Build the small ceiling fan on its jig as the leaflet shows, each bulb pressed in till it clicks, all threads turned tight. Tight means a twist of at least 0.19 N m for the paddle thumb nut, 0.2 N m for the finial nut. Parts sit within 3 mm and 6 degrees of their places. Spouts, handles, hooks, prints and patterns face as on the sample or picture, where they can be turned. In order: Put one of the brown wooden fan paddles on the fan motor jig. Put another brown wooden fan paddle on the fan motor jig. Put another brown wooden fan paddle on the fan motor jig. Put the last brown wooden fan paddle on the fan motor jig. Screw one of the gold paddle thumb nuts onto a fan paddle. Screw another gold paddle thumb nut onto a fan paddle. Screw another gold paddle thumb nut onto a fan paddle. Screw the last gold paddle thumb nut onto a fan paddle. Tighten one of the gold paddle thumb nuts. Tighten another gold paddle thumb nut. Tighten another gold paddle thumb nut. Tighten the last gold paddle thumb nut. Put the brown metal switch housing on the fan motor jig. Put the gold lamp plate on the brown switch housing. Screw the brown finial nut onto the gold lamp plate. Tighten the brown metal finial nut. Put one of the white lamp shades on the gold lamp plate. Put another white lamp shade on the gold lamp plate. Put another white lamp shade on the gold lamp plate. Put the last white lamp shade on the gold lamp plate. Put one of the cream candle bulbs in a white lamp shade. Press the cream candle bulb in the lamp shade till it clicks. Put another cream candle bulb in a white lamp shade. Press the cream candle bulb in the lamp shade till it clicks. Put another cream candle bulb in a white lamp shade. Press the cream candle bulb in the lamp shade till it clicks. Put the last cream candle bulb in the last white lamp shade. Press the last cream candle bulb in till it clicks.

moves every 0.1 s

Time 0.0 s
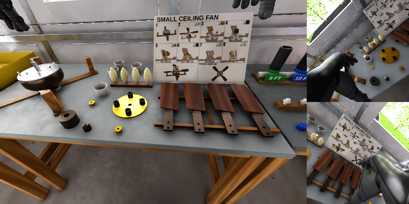C541 R540508319500600500517500598096t515488623i521606624m504606625r487607622l472604602e590499252 L427512315500600500482500402096t515512623i521394624m504394625r487393622l472396602e378520260 E511523

R501499499 L501499499
hold
R501500499
Re501498500 L501499499e498498498
Le497496497
L501499498
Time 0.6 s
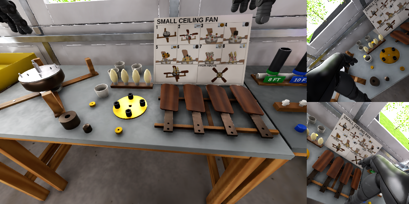C540 R540510320500600500517500598096t515488623i521606624m504606625r487607622l472604602e590500253 L427514316500600500482500402096t515512623i521394624m504394625r487393622l472396602e378521260 E511523

R501501499e503494498 Le496495495
Re504493498 L501501500e495493493
Re504489496 Le494489491
Re504490497 Le494491492
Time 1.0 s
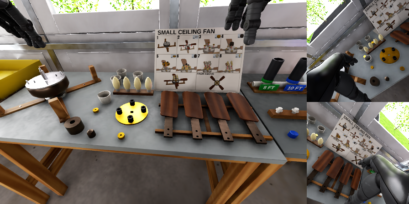C538 R541517324500600500518500598096t515488623i521606624m504606625r487607622l472604602e593503256 L428521320500600500482500402096t515512623i521394624m504394625r487393622l472396602e377525262 E511523

Re504489497 Le494490492
Re504488496 Le494488491
Re504487495 Le494487490
Re504486495 Le494486489
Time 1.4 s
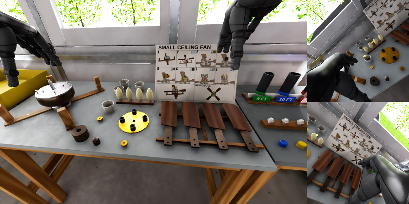C535 R542527330500600500518500598096t515488623i521606624m504606625r487607622l472604602e595508260 L429530327500600499482500402096t515512623i521394624m504394625r487393622l472396602e376530265 E511523

Re504485495 Le494485489
Re503484495 Le494484489
Re503485496 Le494484489
R501500499e503484495 Le494483489
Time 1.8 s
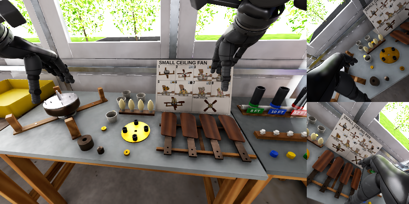C532 R543538337500600500518500598096t515488623i521606624m504606625r487607622l472604602e598514265 L431542334500600500482500402096t515512623i521394624m504394625r487393622l472396602e374535268 E511523

Re503484496 Le495483489
Re503484496 Le495483490
Re502484496 Le495483490
Re502484496 Le496483491
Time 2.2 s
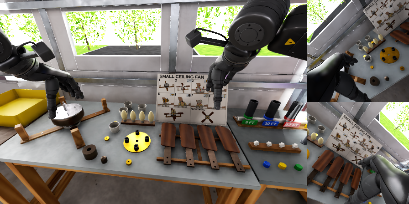C529 R545550343500600500518500598096t515488623i521606624m504606625r487607622l472604602e600519269 L432554340500600500482500402096t515512623i521394624m504394625r487393622l472396602e374540271 E511523

Re502485497 Le496484492
Re502485497 Le496483492
Re501485497 Le496482492
R501499498e501486498 Le497483493
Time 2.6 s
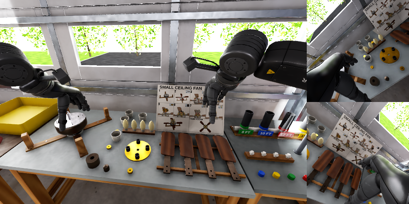C527 R546561348500600500518500598096t515488623i521606624m504606625r487607622l472604602e602524273 L433564346500600500482500402096t515512623i521394624m504394625r487393622l472396602e373544273 E511523

Re501486498 L501498498e497484493
Re501486499 Le497484494
Re501486499 Le497483494
Re501485499 L500498499e497482494
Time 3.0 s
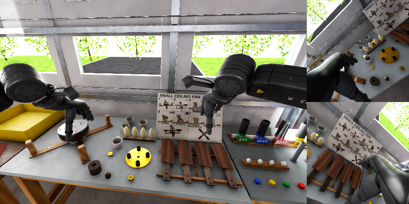C526 R547570352500600500518500598096t515488623i521606624m504606625r487607622l472604602e603528276 L434574349500600500482500402096t515512623i521394624m504394625r487393622l472396602e373547274 E511523

Re501485499 Le497482495
R501498499e501485500 Le498482495
Re501486500 Le498483496
Re501489500 Le499485497
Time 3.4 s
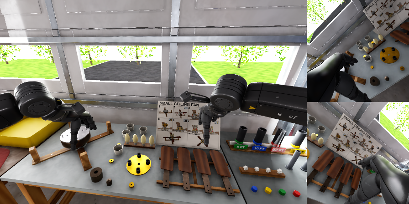C524 R547580355500600500518500598096t515488623i521606624m504606625r487607622l472604602e604532279 L434584352500600500482500402096t515512623i521394624m504394625r487393622l472396602e373550275 E511523

Re501491500 L501498499e499488498
Re500493501 Le499490498
Re500493500 Le499491498
Re500494500 Le499493499
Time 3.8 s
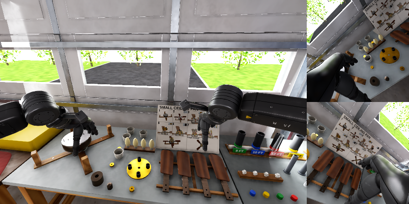C524 R547585356500600500518500598096t515488623i521606624m504606625r487607622l472604602e604534280 L434589353500600500482500402096t515512623i521394624m504394625r487393622l472396602e373551276 E511523

R501498498e500495500 Le499495499
Re500496501 L501497498e499495499
hold
hold
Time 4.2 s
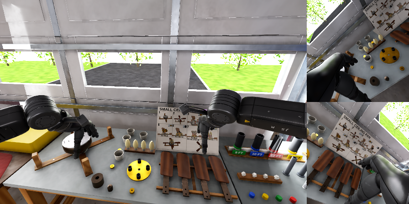C524 R547588356500600500518500598096t515488623i521606624m504606625r487607622l472604602e604535281 L435592354500600500482500402096t515512623i521394624m504394625r487393622l472396602e373551276 E511523

hold
hold
hold
L501498499 B501501500
B504505502
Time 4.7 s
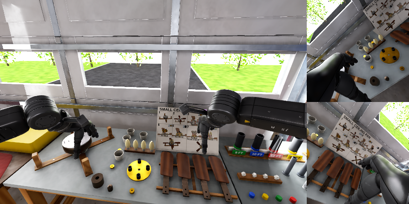C524 R547588356500600500518500598096t515488623i521606624m504606625r487607622l472604602e604535281 L434592354500600500482500402096t515512623i521394624m504394625r487393622l472396602e372551276 E511523

B508511504
B512518507
B516524509
B520530511
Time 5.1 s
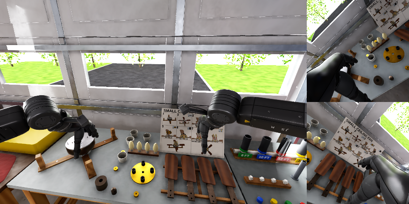C524 R547588357500600500518500598096t515488623i521606624m504606625r487607622l472604602e603535282 L434591354500600500482500402096t515512623i521394624m504394625r487393622l472396602e371551277 E511523

B523535513
B527540515
B529544517
B533549518
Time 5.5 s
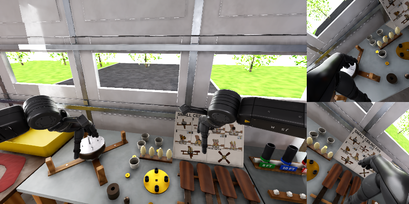C524 R547588356500600500518500598096t515488623i521606624m504606625r487607622l472604602e604535281 L434591354500600500482500402096t515512623i521394624m504394625r487393622l472396602e372551276 E511523

B535553520
B537556521
B538558522
B540560522
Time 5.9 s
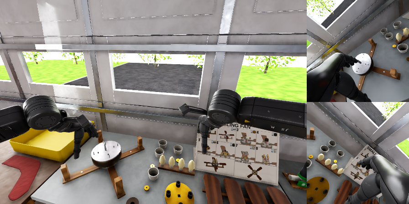C524 R547588356500600500518500598096t515488623i521606624m504606625r487607622l472604602e604535281 L434592354500600500482500402096t515512623i521394624m504394625r487393622l472396602e372551276 E511523

B541562523
B542563523
B541563523
B541562523
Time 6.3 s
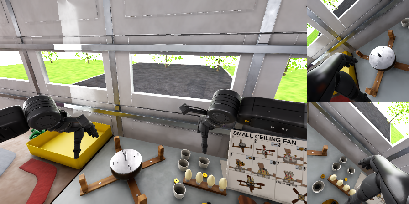C524 R547588356500600499518501598096t515488623i521606624m504606625r487607622l472604602e604535280 L435592354500600500482500402096t515512623i521394624m504394625r487393622l472396602e373551275 E511523

B541562523
B540560523
B538557522
B536554520
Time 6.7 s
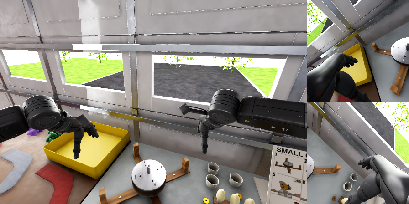C524 R548588356500600499518501598096t515488623i521606624m504606625r487607622l472604602e605535280 L435592353500600499482500402096t515512623i521394624m504394625r487393622l472396602e373551275 E511523

B534552519
B531547517
B528542516
B525537514
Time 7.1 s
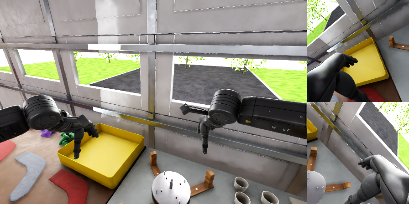C524 R548588356500600499518500598096t515488623i521606624m504606625r487607622l472604602e606535280 L435592353500600499482500402096t515512623i521394624m504394625r487393622l472396602e373551275 E511523

B522533513
B518528510
B514521508
B510515505
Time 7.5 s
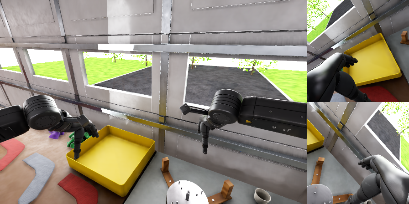C524 R548588356500600499518501598096t515488623i521606624m504606625r487607622l472604602e606535279 L435592353500600500482500402096t515512623i521394624m504394625r487393622l472396602e373551275 E511523

B507509504
hold
hold
hold
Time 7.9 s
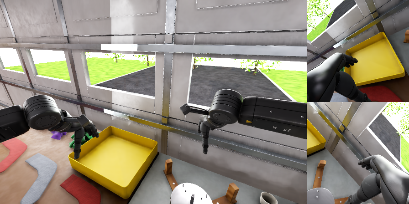C524 R548588356500600500518500598096t515488623i521606624m504606625r487607622l472604602e605535280 L435591353500600500482500402096t515512623i521394624m504394625r487393622l472396602e373551275 E511523

hold
hold
hold
hold
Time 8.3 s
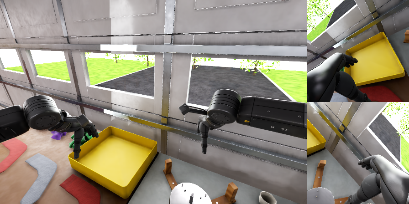C524 R547588356500600500518500598096t515488623i521606624m504606625r487607622l472604602e604535281 L434592354500600500482500402096t515512623i521394624m504394625r487393622l472396602e373551276 E511523

hold
hold
R501499498 E496503
E476517
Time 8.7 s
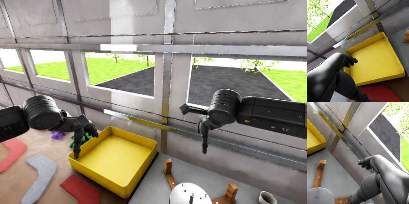C524 R547588356500600500518500598096t515488623i521606624m504606625r487607622l472604602e604535281 L434591353500600500482500402096t515512623i521394624m504394625r487393622l472396602e372551276 E511524

R500499499 L500499499 E445540
E411565
E388583
E383587
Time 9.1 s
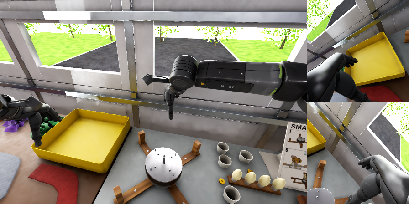C536 R507583366500600500489500599096t515488623i521606624m504606625r487607622l472604602e584530310 L400587330500600500511500401096t515512623i521394624m504394625r487393622l472396602e364546237 E494536

E397576
E429553
hold
hold
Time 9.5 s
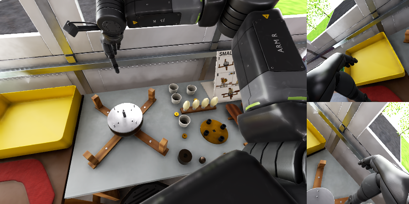C551 R458577363500600500454500589096t515488623i521606624m504606625r487607622l472604602e549525338 L370581292500600500545500411096t515512623i521394624m504394625r487393622l472396602e369541192 E473551

hold
hold
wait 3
Rm500497500
Ri498500500m500480498r500487501l500497502
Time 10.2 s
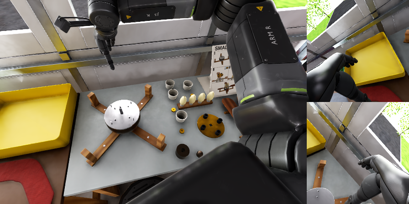C552 R456577362500600500453500588096t515488623i521606624m504606625r487607622l472604602e547524339 L369581289500600500547500412096t515512623i521394624m504394625r487393622l472396602e370541190 E472552

Ri496500500m501453483r500460494l502476507
Ri495500500m502444459r502439468l506444494
Rm502461454r503449451l507439465
Ri498500500m501485467r502476453l504462454
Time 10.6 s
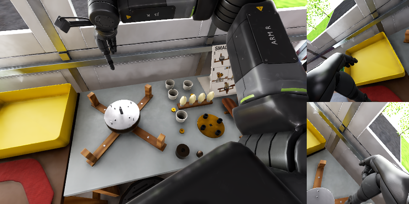C552 R456577362500600500453500588073t515488623i516605624m505546588r489545593l477548596e547524339 L369581289500600500547500412096t515512623i521394624m504394625r487393622l472396602e370541190 E472552

Rr501495474l501490464
Rm500499496l500500488
Rt500501500i500499500r500500497l501501495
R512503498500501500500t500506501i500493501
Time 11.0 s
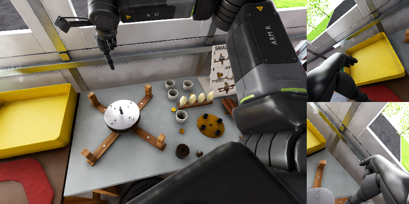C552 R456577362500600500453500588071t515488623i516605624m506544574r490540567l478538562e547524339 L369581289500600500547500412096t515512623i521394624m504394625r487393622l472396602e370541190 E472552

R526510497500502500500t500512501i500489501
R543517496500506500500t500514501i500486498
R555522495500510501500t500513495i500486491
R561525493500516501500t500512489i500486484
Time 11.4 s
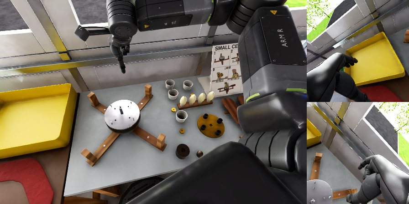C552 R470583361500600500460500591047t515503624i516587622m506543574r490540566l479539560e560527339 L369581289500600500547500412096t515512623i521394624m504394625r487393622l472396602e370541190 E472552

R563527493499520501500t500512483i500489485
R563527493499522501500t501509487i500497493
R563527493499523501500i500497497
R562527493500523500500t499504500i500497499l500500499e541513487
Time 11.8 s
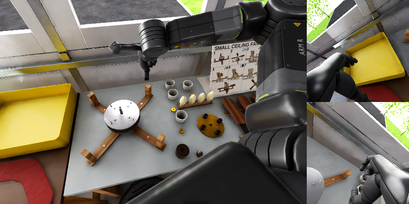C552 R493594358498600499487500599030t516516608i516578608m506543574r490540566l479539560e577534335 L369581289500600500547500412096t515512623i521394624m504394625r487393622l472396602e369541190 E472552

R563527493500523500500t499499500i500501499
R562526493500522500500t500501499i500499500
R563527493500523501500
R562527494500522501500i500499500
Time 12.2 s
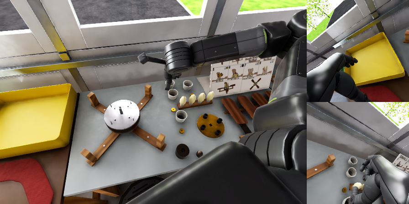C552 R518605356496600501518500598027t516518607i516576608m506543574r490540566l479539559e593541328 L369581289500600500547500412096t515512623i521394624m504394625r487393622l472396602e369541190 E472552

R563527494500523500500
R563527493500523500500
R562527492500523500500
R561527491501522501500
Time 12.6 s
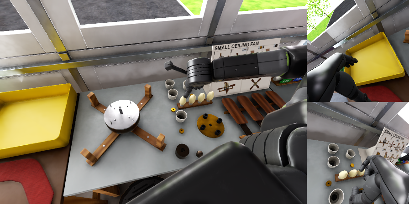C552 R542615353496600502547500588027t516518607i516576607m506543574r490540566l479539559e608549316 L369581289500600500547500412096t515512623i521394624m504394625r487393622l472396602e369541190 E472552

R561528490501522501500
R561527488501523500500
R561527486500523500500
R560527485500523500500
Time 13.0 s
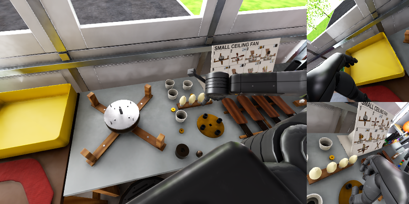C552 R566626349495600504572500570027t516518607i516576607m506543574r490540566l479539559e619554300 L369580289500600500547500412096t515512623i521394624m504394625r487393622l472396602e369541190 E472552

R560527484501522500500
R559527482501523500500
R558526480501523500500e511493472
R557526480501522500500e508490477
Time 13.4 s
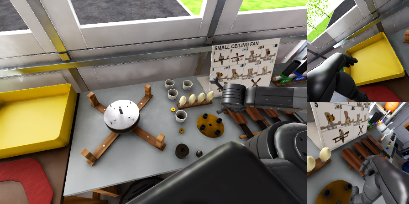C552 R589638342496600507590501544027t516518607i516576607m506543574r490540566l479539559e625554286 L369581289500600500547500412096t515512623i521394624m504394625r487393622l472396602e369541190 E472552

R556525481501520500500e505488480
R551523483501516500500e503489486
R543520485500510500500
R534515488500506499500
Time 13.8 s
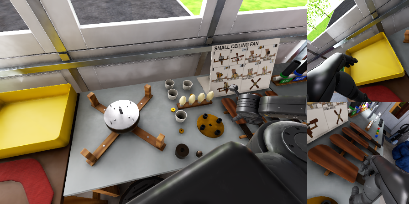C552 R610647335497600509597500524027t516518607i516576607m506543574r490540566l479539559e626549280 L369581289500600500547500412096t515512623i521394624m504394625r487393622l472396602e369541190 E472552

R526511491
R515506495
R506502498500500500500
hold
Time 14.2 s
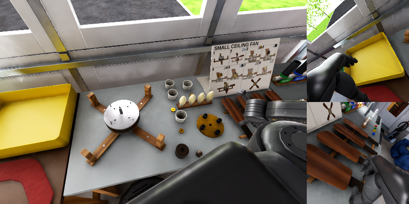C552 R617650332498600509598500521027t516518607i516576607m506543574r490540566l479539559e627548277 L369580289500600500547500412096t515512623i521394624m504394625r487393622l472396602e369541190 E472552

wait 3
L499500501
R498499502
hold
hold
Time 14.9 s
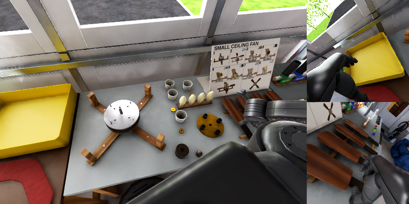C552 R617650333498600509598500521027t516518607i516576607m506543574r490540566l479539559e627548278 L369580290500600500547500412096t515512623i521394624m504394625r487393622l472396602e369541190 E472552

hold
R499508500e497497513
R499516500e494499523
R499521500e493499527
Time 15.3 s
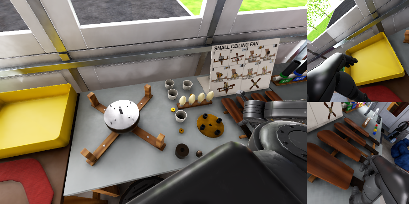C552 R617653333498600509598500521027t516518607i516576607m506543574r490540566l479539559e626548282 L369580290500600500547500412096t515512623i521394624m504394625r487393622l472396602e369541190 E472552

R500520500500501500500e493502524
R500516500
R500512500
R499506500
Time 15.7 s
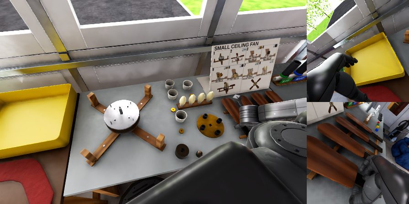C552 R617660332498600509598500521027t516518607i516576607m506543574r490540566l479539559e623549289 L369581289500600500547500412096t515512623i521394624m504394625r487393622l472396602e369541190 E472552

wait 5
R500499500
hold
hold
hold
Rt501505500i501495500
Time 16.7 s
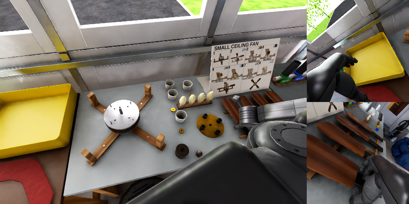C552 R617661332498600509598500521027t516518607i516576607m506543574r490540566l479539559e623549290 L369581289500600500547500412096t515512623i521394624m504394625r487393622l472396602e369541190 E472552

hold
Ri500495500
Rt500502500i500495500
Ri501495500
